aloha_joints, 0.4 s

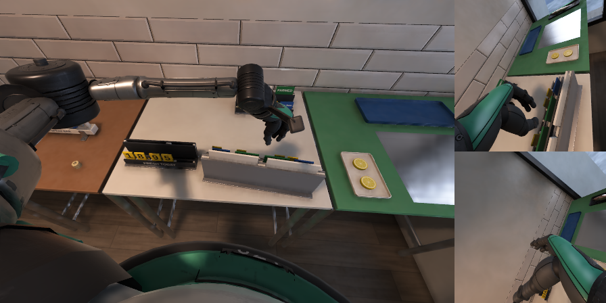R joints 0 42 64 139 -97 77 -78, 336 -362 605, 66 75 6, 74 -64 -21, 96, tips 15 -12 123, 21 106 124, 4 106 125, -13 107 122, -28 104 102. L joints 74 35 -86 111 52 -63 44, 439 -16 211, -2 2 -100, -80 60 3, 18, tips 15 -30 125, 24 -63 126, 7 -63 125, -10 -40 66, -22 -39 59. Torso joints 441. Base. Head 15 53. Camera 72 19 612, 58 16 -80, 26 -97 0
[1.288, 0.613, -1.494, 1.932, 0.911, -1.099, 0.769, 0.19, 0.015, -0.030, 0.125, 0.024, -0.063, 0.126, 0.007, -0.063, 0.125, -0.010, -0.040, 0.066, -0.022, -0.039, 0.059, 0.006, 0.738, 1.109, 2.431, -1.700, 1.347, -1.356, 1.00, 0.015, -0.012, 0.123, 0.021, 0.106, 0.124, 0.004, 0.106, 0.125, -0.013, 0.107, 0.122, -0.028, 0.104, 0.102, 0.441, 0.000, 0.000, 0.000, 0.263, 0.927]

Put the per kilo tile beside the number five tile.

[1.218, 0.204, -1.509, 1.655, 0.633, -1.438, 1.347, 0.19, 0.015, -0.031, 0.124, 0.024, -0.063, 0.126, 0.007, -0.063, 0.125, -0.010, -0.040, 0.066, -0.021, -0.039, 0.058, 0.006, 0.737, 1.110, 2.430, -1.699, 1.347, -1.358, 1.00, 0.015, -0.012, 0.123, 0.021, 0.106, 0.124, 0.004, 0.106, 0.125, -0.013, 0.107, 0.122, -0.028, 0.104, 0.102, 0.441, 0.000, 0.000, 0.000, 0.262, 0.926]
